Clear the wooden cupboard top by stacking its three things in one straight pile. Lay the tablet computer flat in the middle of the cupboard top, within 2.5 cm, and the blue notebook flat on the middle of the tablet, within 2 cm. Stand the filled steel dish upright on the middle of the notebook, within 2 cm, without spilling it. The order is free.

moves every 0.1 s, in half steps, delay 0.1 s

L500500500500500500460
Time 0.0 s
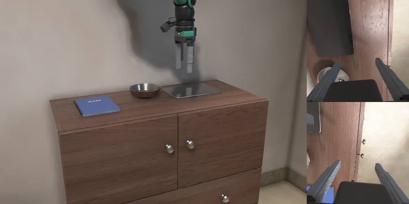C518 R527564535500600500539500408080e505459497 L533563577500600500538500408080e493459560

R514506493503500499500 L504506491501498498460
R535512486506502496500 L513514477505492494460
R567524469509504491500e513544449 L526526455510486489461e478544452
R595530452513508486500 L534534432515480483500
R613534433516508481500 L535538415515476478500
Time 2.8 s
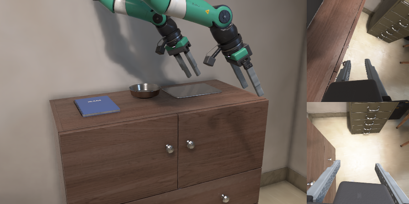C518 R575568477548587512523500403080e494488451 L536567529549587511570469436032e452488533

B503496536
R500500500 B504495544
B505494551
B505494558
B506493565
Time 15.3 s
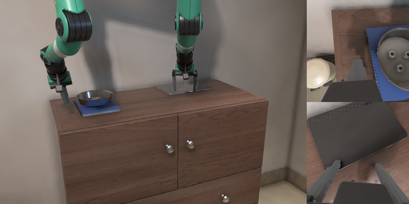C518 R534599599505586550600500490080e529518514 L409597545496585552594485532000e445516469

R463484565509462500500
R464494567512462499500
R472514551509470500500
R483530532
R491538514
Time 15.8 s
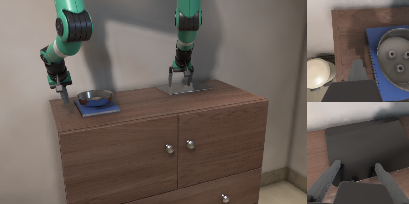C518 R528599610494583555599500512080e529514525 L409597545496585552594485532000e445516469

R497534505e502476547
R500522500500498500500
R500512500
hold
hold
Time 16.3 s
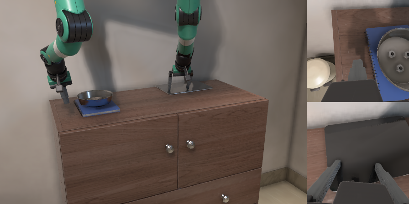C518 R527603611493583556599500513080e530511531 L409597545496585552594485532000e445517469

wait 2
R497508492
R487506481498502499500
R475506464498504499500
R458506443498506499500
R446508426498508499500
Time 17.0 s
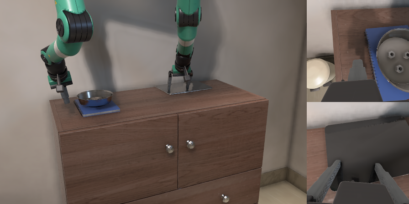C518 R526602609493583556599500512079e528514525 L409597545496585552594485532000e445517469

R441510418498508499500
R437512413498508499500
R435512408498508499500
R435512408496510498500
R434512405496510498500
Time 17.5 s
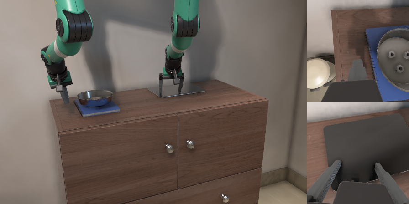C518 R514602595496582557600500507079e525520507 L409597545496585552594485532000e445517469

R436512406496510500500
R436512406496508500500
R436514406496508500500
R436512406496508498500
R437512409496508498500
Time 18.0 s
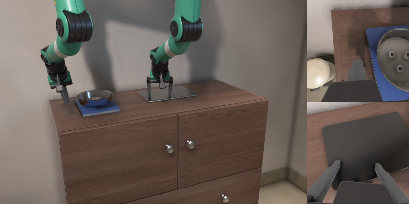C518 R502602579500582557600500500079e526522496 L409597545496585552594485532000e445517469

R441512413496508500500
R450512424496508500500
R461512438
R470512451
R483512466496502500500
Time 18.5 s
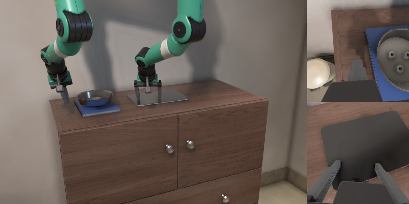C518 R491603566503582557600500495079e527522493 L409597545496585552594485532000e445517469

hold
hold
R501512489
hold
hold
R498482495501498503460
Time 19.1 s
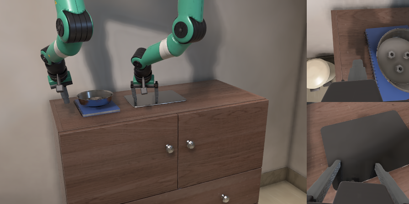C518 R489603563503582557600500495079e527522493 L410597545496585552594485532000e445517469

R497460492503494508460
R493420497510488516460
R489388504518482524500
R478366510525476527460
R465364513527470523460
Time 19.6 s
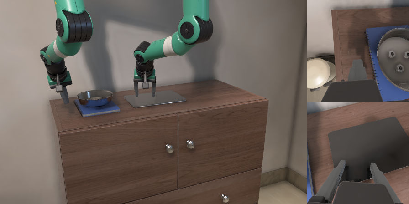C518 R488592563492580560600508502043e535521485 L409597545496585552594485532000e445517469

R441390519519462516460
R421428523509456504500
R407464525499450497500
R405490524494450493500
R416526518490452493500
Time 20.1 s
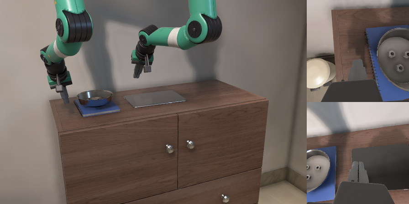C518 R476575566471574561595514528000e534521486 L409597545496585552594485532000e445517469

R432560514489458495500
R454594509491470496500
R471610504494482499500
R487602500
R494580499499496502500
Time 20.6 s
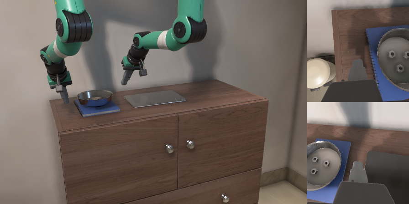C518 R464589569461578549587513548000e526522495 L409597545496585552594485532000e445517469

R498550499500498500500
hold
hold
hold
hold
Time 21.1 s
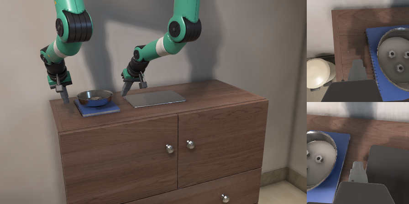C518 R464597569460578548586514549000e524521497 L409597545496585552594485532000e445517469

hold
R490514493 L511514505502504496500
R479528488 L522528510504506491500
R470538484 L529538514505508489500
R467536485 L532538513505508489500
R471528486 L530528512504506491500
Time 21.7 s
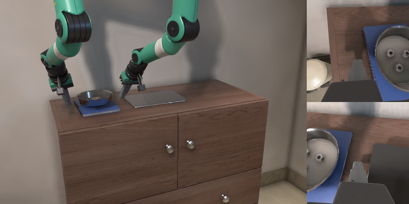C518 R461601567460578548586513549000e521521499 L412601546501584554594481529000e443518471

R475516488 L526518510
R476506489 L524508509
R477498492 L523504508
R483496494 L517502506
hold
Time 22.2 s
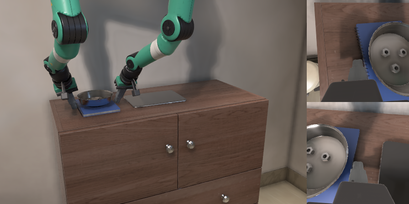C518 R456603565460578549586513549000e518521501 L417603548504584555594478527000e440518470

hold
hold
hold
R492480498 L512484503
R497466501 L516466508
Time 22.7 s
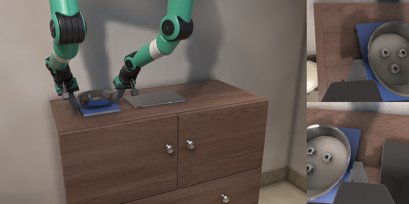C518 R456603565461578549587512549000e518521501 L417603548503584555594479527000e440518470

R512460508500498504500 L531460514
R532466517 L549466523
R561478526 L577478534502504496500
R583488534500500504500 L599486544502504496500
R599494539 L615488551
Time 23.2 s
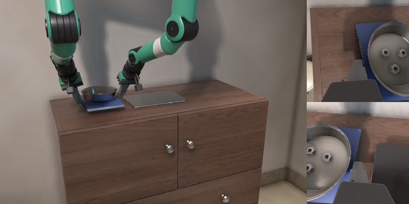C518 R463598567462579548587512549000e524521497 L424598550503584554594479527000e433517465

R607496541503502504500 L626490556504504497500
R611498541 L630490556
R613498542503502504500 L635490556504504495500
R613498542501502503500 L635490556
R610498543 L635490556
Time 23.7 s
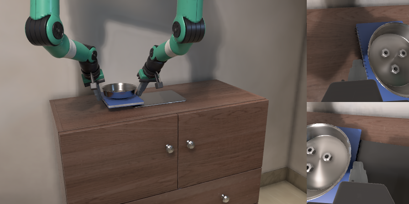C518 R485599575462578550587512547000e527522494 L445598559503585553595480525000e422520477

R611498541 L635490556504504495500
R609498540500500504500 L634490554503506495500
R604498537500502504500 L630490552
R595498533 L621492548
R578502527 L604496542503504493500
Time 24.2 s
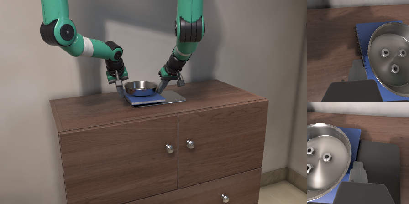C518 R507599584463578551588512545000e528521500 L467598568504585553595481524000e430522493

R560508519 L585500535
R535518510 L561508526
R515524500 L540514519
R503520495 L527512513
R494512493496498503500
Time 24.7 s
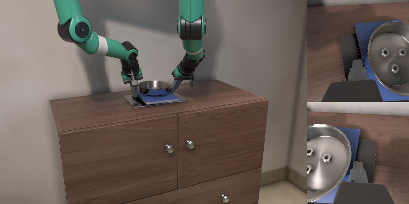C518 R518601588464578552589512545000e531520506 L478600572505585553595480523000e438520500

hold
hold
hold
hold
R499504497 L502492505
R508498502 L487490499
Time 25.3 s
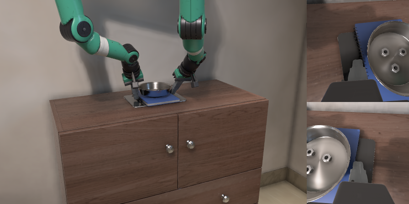C518 R518601588463578551589512544000e531520506 L478601572505585553595480523000e438520500

R518492504 L479476484
R528480502499498502500 L471460462504504497540
R539464496503502499500 L472444443507512499540
R546452486506506496540 L478432433511524501540
R555442477513512491540 L482434434514536504540
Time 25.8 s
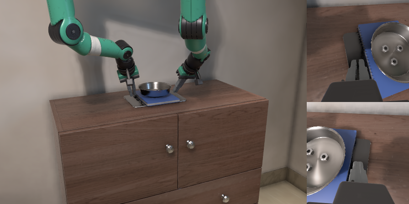C518 R523597588463577551589513544000e532521504 L475594565510583555596477517019e428522490

R561436473518518486540 L487440439514544509540
R567434469520522481540 L489446444515548511540
R571432467521524479540 L490450445516550514532
R574432464520526476540 L490452445515550516500
R572434463520526476532 L490452447515550516500
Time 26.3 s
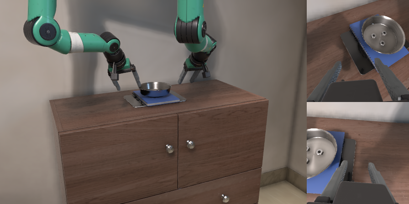C518 R536585582479574564594498533062e526522489 L472583554522579558598484486080e415520479

R566440467516524479500 L493454448515548516500
R557448472516520481500 L493458453514544513500
R546460477511516485500 L494466460510536511500
R534470485510510489500 L496476471507526508500
R520482490505506494500 L498486481505516504500
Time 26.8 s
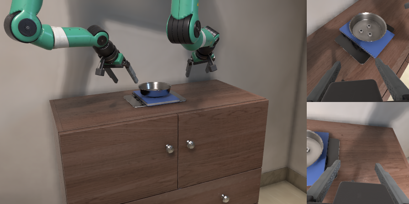C518 R547575576497569572597484520079e521520479 L471576545531576557591494458080e406516473

hold
hold
L500498500
hold
hold
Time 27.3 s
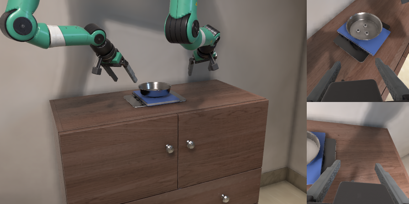C518 R548574576498568573597482519079e520520478 L471575544532576557589495455080e404515472

hold
hold
hold
hold
hold
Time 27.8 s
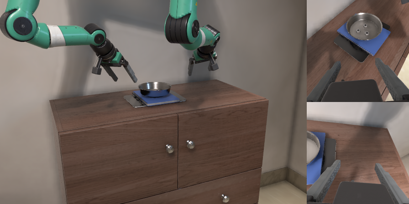C518 R548574576498568573597482519079e520520478 L471575544532576557589495455080e404515472

done
